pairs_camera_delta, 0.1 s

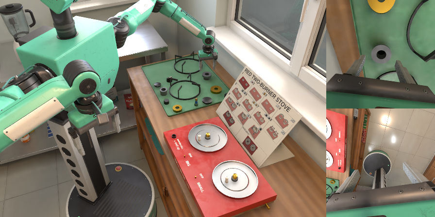R -180 86 798, 5 76 65, -73 48 -49, 110. L 279 -255 1777, 6 76 65, -99 11 -5, 76. Base. Camera 1055, -6 -76 -65

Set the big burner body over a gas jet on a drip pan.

R: position x=+0 y=+0 z=+0 | L: position x=-1 y=+1 z=-2 | base forward=+0 left=+0 turn_left=+0.0
